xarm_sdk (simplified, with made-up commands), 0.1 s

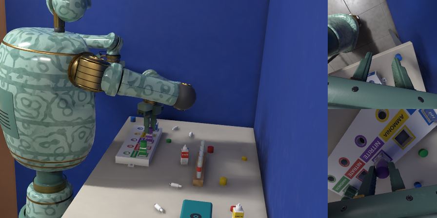R 407 -87 83, 0 0 -100, 98 17 0, 25. L 440 262 177, 0 1 -100, 99 12 0, 40. Base. Camera -622 -1439 731, 60 74 -31, 79 -62 5
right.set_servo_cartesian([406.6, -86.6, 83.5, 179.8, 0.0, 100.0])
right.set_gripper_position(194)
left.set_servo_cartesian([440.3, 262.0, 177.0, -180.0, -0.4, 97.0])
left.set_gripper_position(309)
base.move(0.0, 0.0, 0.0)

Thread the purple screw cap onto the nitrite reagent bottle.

right.set_servo_cartesian([406.2, -86.8, 81.3, 180.0, 0.2, 70.6])
right.set_gripper_position(0)
left.set_servo_cartesian([440.7, 261.9, 176.9, -180.0, -0.4, 97.0])
